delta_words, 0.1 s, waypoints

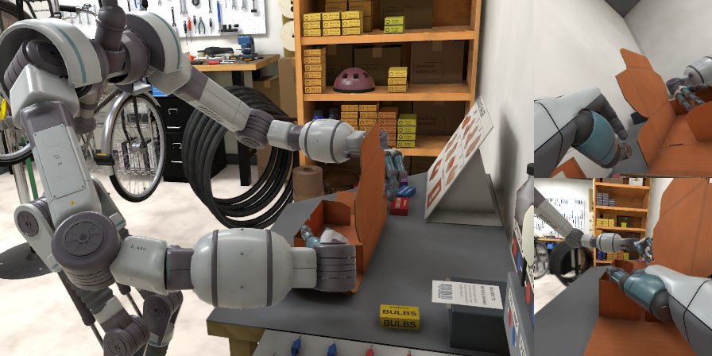R 75 592 1075, -29 79 55, 53 -35 77, 17, tips 88 108 107, 41 141 146, 8 150 154. L 312 518 1346, 0 68 -74, -19 72 66, 0, tips 21 -44 153, 24 -73 154, 9 -54 93. Base. Camera 591, -2 32 95, 100 6 0

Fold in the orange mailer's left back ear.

R left 3 down 15 tipaway 1 tipleft 3 open 3t499497504i501500500m500500500 L down 19 near 40 tipright 1t500500500i500499500m500500500 B500500500
